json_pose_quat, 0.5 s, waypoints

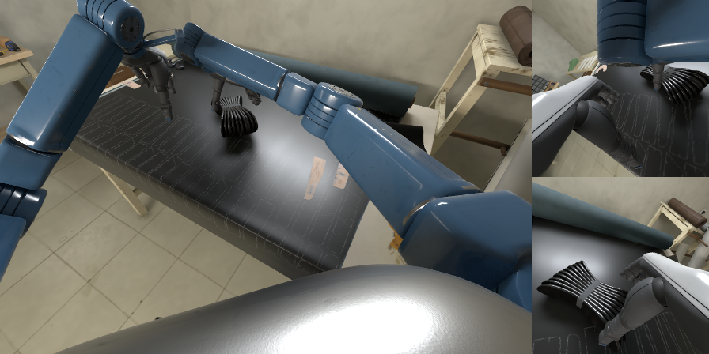R 942 -102 139, 15 4 -99, 25 -97 0, 136, tips 21 -16 175, 30 149 177, 6 149 178, -18 150 173, -40 147 146. L 826 114 236, 0 0 -100, -100 0 0, 136, tips 21 15 175, 30 -148 177, 6 -149 178, -18 -150 173, -40 -147 146. Camera 138 -18 588, 64 -17 -75, -26 -97 0
{"right": {"position": [0.942, -0.102, 0.139], "rotation": [0.010, -0.989, -0.128, -0.078], "gripper": 0.136, "thumb": [0.021, -0.016, 0.175], "index": [0.030, 0.149, 0.177], "middle": [0.006, 0.149, 0.178], "ring": [-0.018, 0.150, 0.173], "little": [-0.040, 0.147, 0.146]}, "left": {"position": [0.826, 0.114, 0.236], "rotation": [0.000, 0.708, -0.707, -0.001], "gripper": 0.136, "thumb": [0.021, 0.015, 0.175], "index": [0.030, -0.148, 0.177], "middle": [0.006, -0.149, 0.178], "ring": [-0.018, -0.150, 0.173], "little": [-0.040, -0.147, 0.146]}}

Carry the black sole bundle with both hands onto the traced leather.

{"right": {"position": [0.951, -0.094, 0.139], "rotation": [0.008, -0.988, -0.128, -0.086], "index": [0.030, 0.148, 0.177]}, "left": {"position": [0.826, 0.113, 0.236]}}
